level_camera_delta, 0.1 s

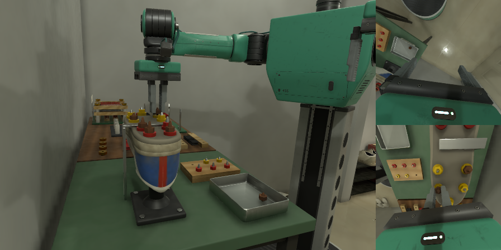R -78 91 616, 0 100 0, -88 0 -48, 15. L 347 -10 400, 0 100 0, 69 0 -72, 110. Camera 286, 1 21 98, 100 -4 0

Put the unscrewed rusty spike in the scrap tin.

R500500500500440500485 L500500500
